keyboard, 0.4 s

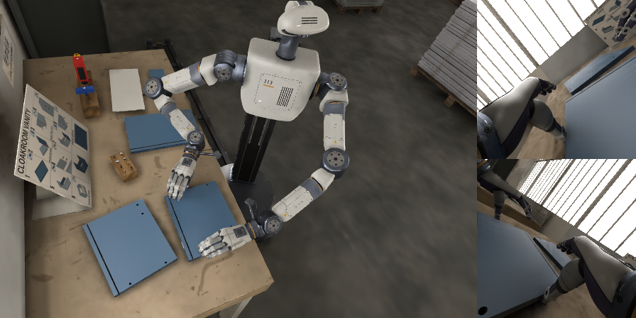R -59 987 620, -15 77 -62, -18 -64 -75, 96, tips 13 -15 122, 21 106 124, 4 106 125, -13 107 122, -28 104 102. L 71 989 410, -58 77 -27, 70 64 32, 96, tips 7 9 123, 21 -106 124, 4 -106 125, -13 -107 122, -28 -104 102. Base. Camera 1888, 13 76 63, 99 -16 0

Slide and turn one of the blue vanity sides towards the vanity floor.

R> a30 w10 x3 thumb 2 2 1 L> d25 r1 w64 q8 thumb 4 1 -1
